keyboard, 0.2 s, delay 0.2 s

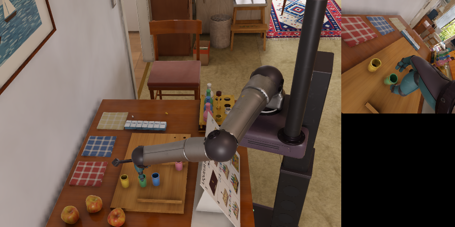R -201 1108 1035, 0 100 0, -15 0 99, 49, tips 15 14 124, 24 78 125, 6 79 125, -10 40 66, -22 39 60. Base. Camera 1200, -4 61 79, 100 7 0

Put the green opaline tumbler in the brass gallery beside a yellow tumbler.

> f11 x23 thumb 0 1 0
